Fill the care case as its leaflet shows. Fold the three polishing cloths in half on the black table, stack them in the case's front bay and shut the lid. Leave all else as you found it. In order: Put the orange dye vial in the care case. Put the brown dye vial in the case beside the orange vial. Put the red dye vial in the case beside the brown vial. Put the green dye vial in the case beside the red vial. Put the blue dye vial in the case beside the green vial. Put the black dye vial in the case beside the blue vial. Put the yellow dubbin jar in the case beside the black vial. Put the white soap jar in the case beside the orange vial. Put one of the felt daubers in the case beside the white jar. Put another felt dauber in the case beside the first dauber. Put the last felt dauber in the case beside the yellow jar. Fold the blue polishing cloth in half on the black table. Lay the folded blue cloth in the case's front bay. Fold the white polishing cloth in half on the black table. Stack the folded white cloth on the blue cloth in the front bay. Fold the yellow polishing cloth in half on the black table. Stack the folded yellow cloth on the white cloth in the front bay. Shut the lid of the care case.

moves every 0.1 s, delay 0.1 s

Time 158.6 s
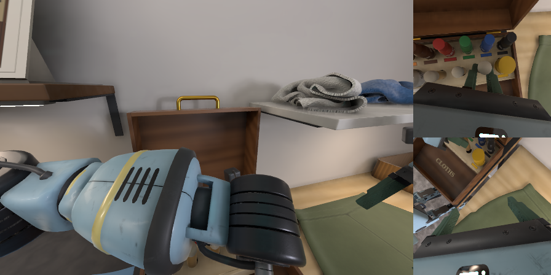C520 R573556290457589515534500594110e645549239 L516578305505586550600500490021e436532284 E491520

hold
L500502500
L500503500
L500504500
L500503500
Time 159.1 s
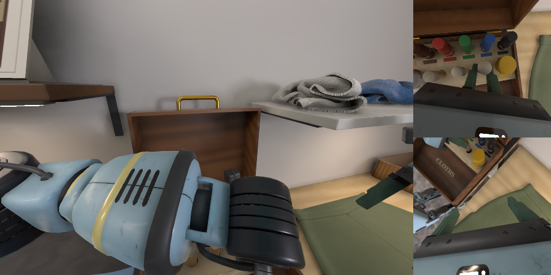C520 R573556290457589515534500594110e645549239 L516579305505586550600500490021e436532284 E491520

hold
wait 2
L501503499
L501505499
L500506500
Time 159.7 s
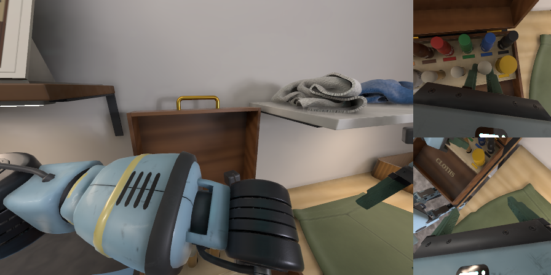C520 R573556290457589515534500594110e645549239 L516580305505586550600500490021e437533284 E491520

L500506500
L500506500
L500507500
L500509500
